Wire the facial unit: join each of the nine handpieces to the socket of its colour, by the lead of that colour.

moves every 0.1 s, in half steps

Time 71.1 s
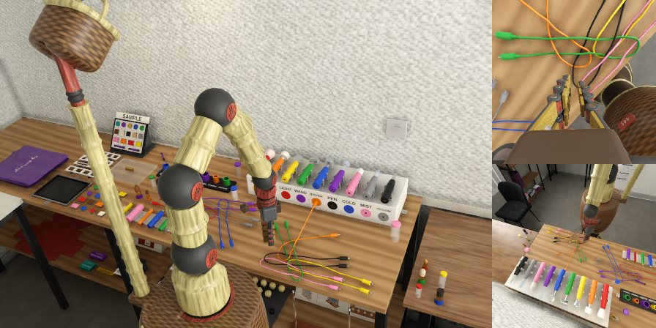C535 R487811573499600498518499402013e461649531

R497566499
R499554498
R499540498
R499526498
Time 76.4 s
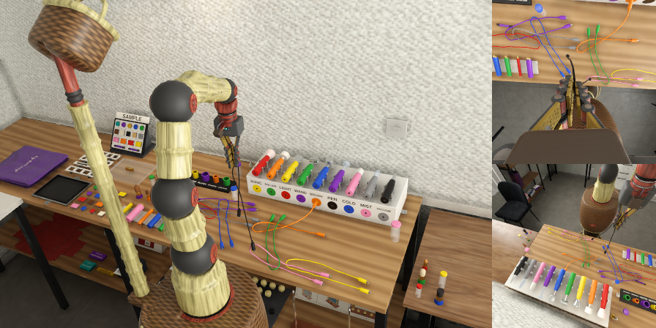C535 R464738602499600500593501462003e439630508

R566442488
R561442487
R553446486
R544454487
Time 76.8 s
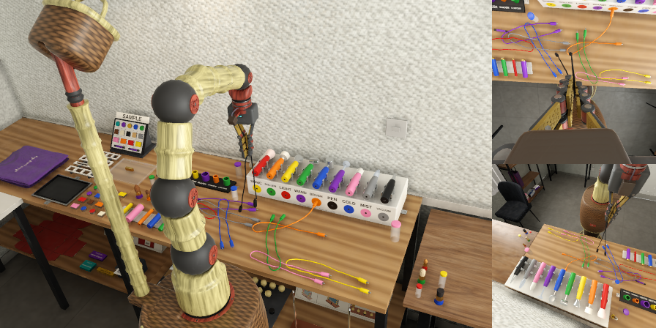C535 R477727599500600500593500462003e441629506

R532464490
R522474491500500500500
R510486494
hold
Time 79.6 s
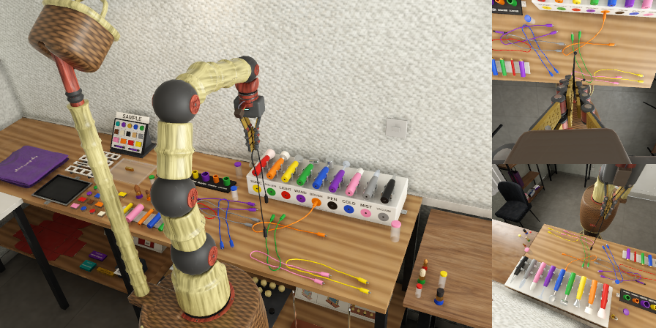C535 R482722598500600500593500462003e441629505

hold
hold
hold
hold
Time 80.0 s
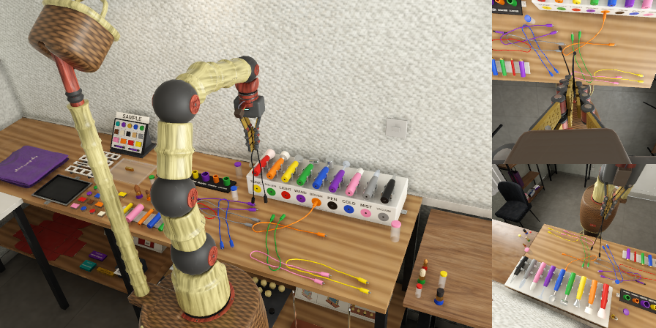C535 R482722598500600500593500462003e441629505

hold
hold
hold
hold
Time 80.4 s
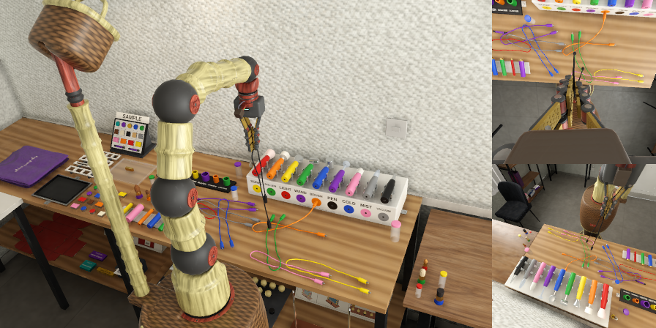C535 R482722598500600500593500462003e441629505

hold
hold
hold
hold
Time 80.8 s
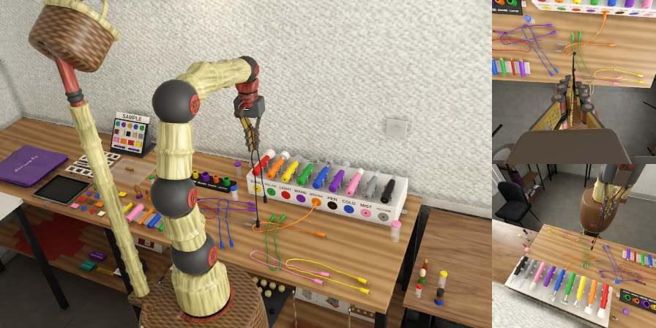C535 R482722598500600500593500462003e441629505

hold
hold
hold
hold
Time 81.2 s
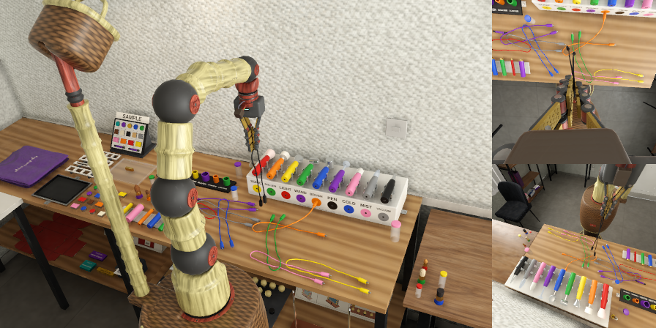C535 R482722598500600500593500462003e441629505

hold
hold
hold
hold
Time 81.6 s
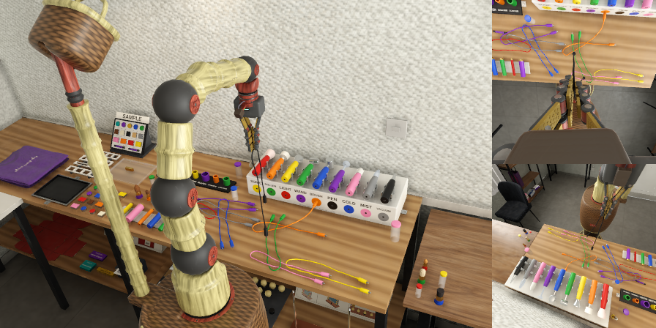C535 R482722598500600500593500462003e441629505

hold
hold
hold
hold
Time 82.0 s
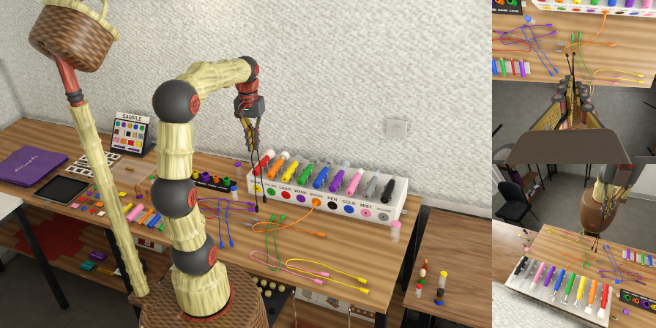C535 R482722598500600500593500462003e441629505

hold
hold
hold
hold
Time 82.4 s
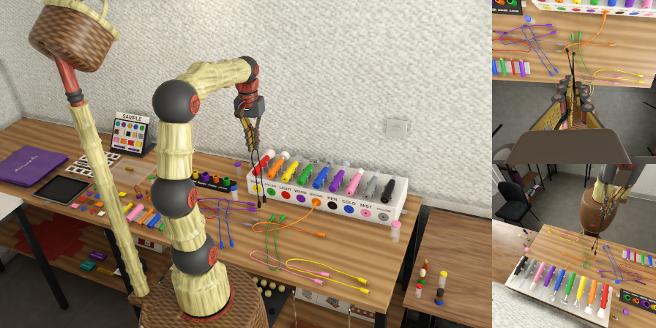C535 R482722598500600500593500462003e441629505

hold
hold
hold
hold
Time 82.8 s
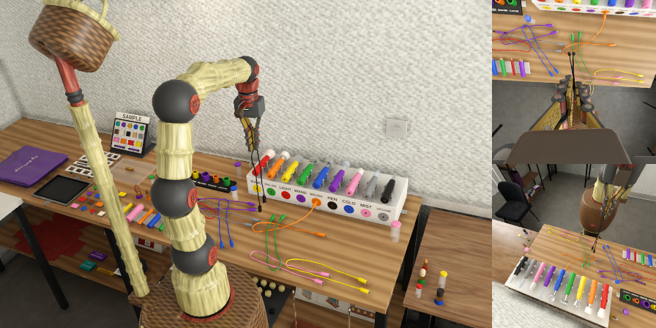C535 R482722598500600500593500462003e441629505

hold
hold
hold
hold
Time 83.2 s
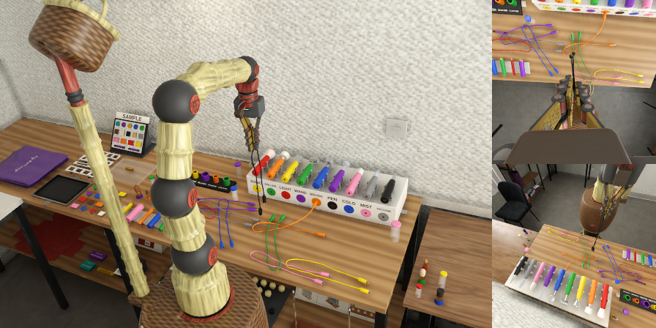C535 R482722598500600500593500462003e441629505

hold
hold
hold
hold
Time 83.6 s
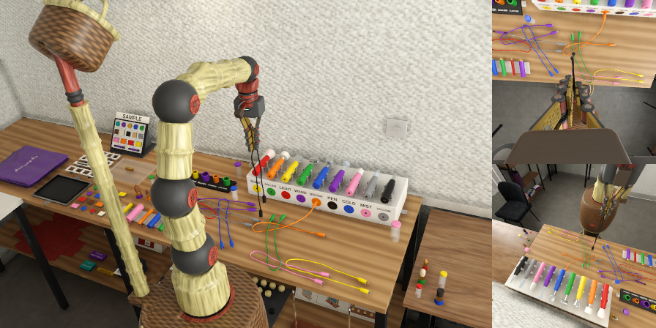C535 R482722598500600500593500462003e441629505

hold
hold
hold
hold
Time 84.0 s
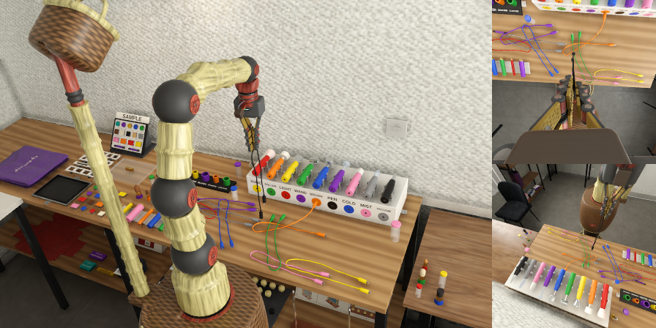C535 R482722598500600500593500462003e441629505

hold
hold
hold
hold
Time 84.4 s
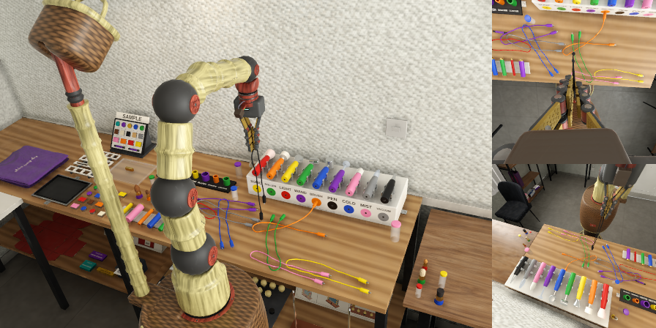C535 R482722598500600500593500462003e441629505

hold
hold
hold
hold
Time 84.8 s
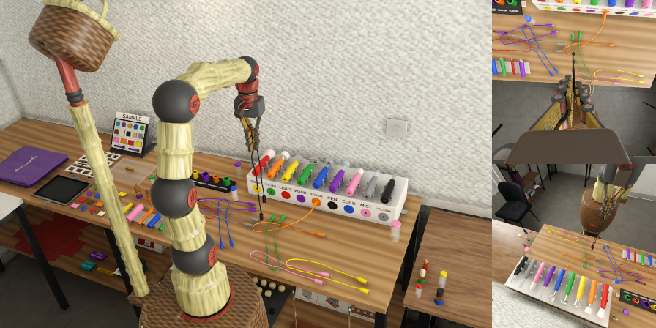C535 R482722598500600500593500462003e441629505

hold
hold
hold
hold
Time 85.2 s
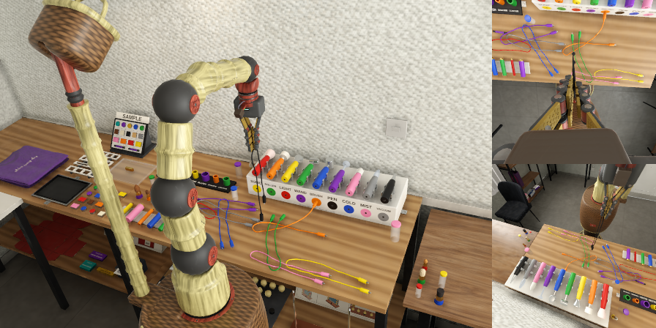C535 R482722598500600500593500462003e441629505

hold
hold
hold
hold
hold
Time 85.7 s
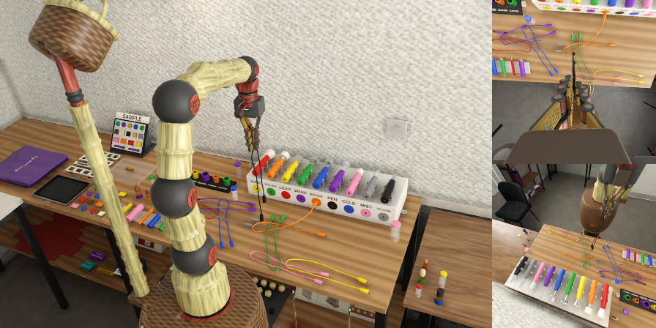C535 R482722598500600500593500462003e441629505

R516512492
R532530488
R550554481
R562568476
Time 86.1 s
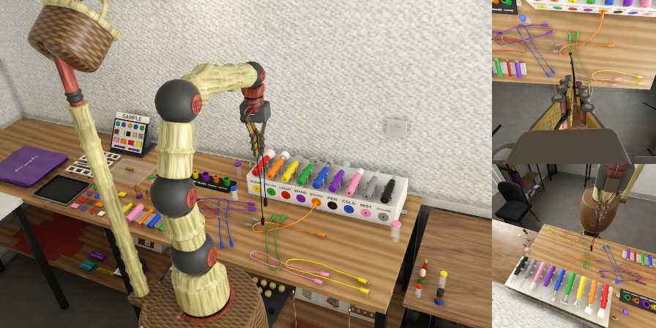C535 R488728596499600500593500462003e443629507

R569576474
R570576471
R570574469501498497500
R569574467
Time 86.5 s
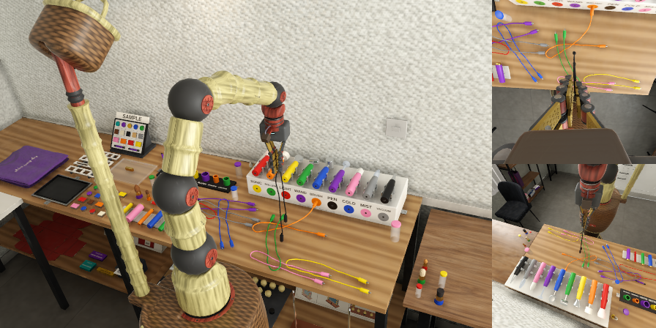C535 R502745591499600500593501463003e450632512

R571572467501498497500
R573572466501496497500
R572570464
R571570462499496498500
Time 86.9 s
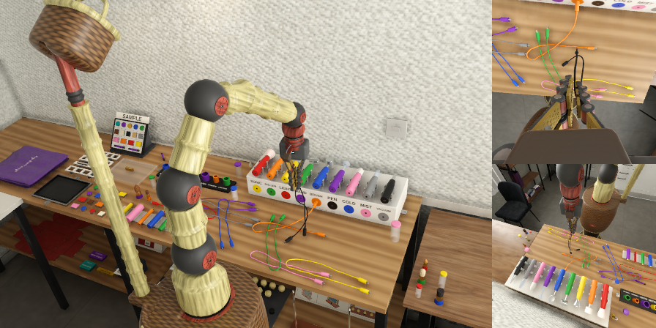C535 R517760584499600500594501465003e459636517

R572568460
R574568459501496497500
R572568458501496497500
R572566458
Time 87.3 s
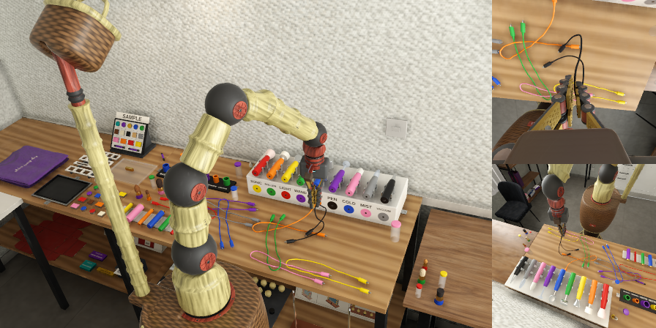C535 R532776576499600500594501467003e470642521

R572566458499496498500
R572566458
R572568458501496497500
R572568458500496496500
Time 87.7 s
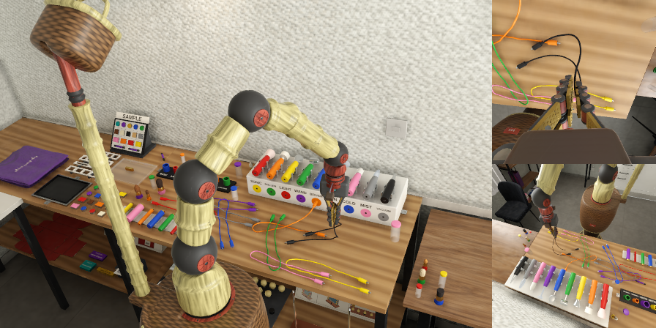C535 R547790567499600500595501469003e484651524

R572566458
R570564460499498498500
R570566460499498498500
R570566460
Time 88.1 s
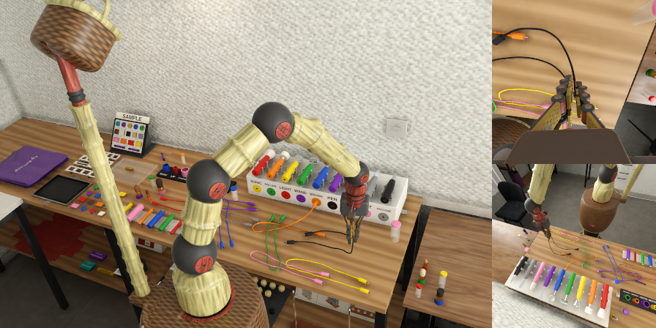C535 R562805559499600500596501471003e498661524

R569564461
R563558463
R552552469
R540544476
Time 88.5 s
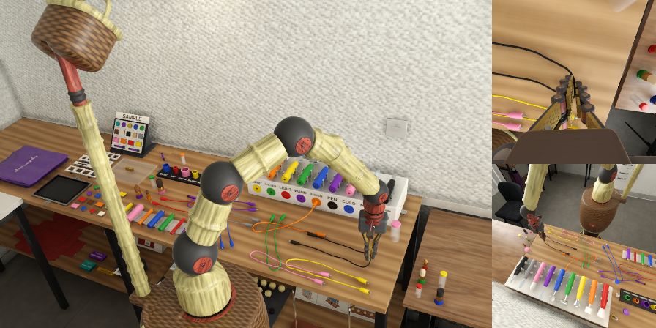C535 R576819551499600500596501471003e510673523

R523530487501498497500
R510516494
R502504499
hold
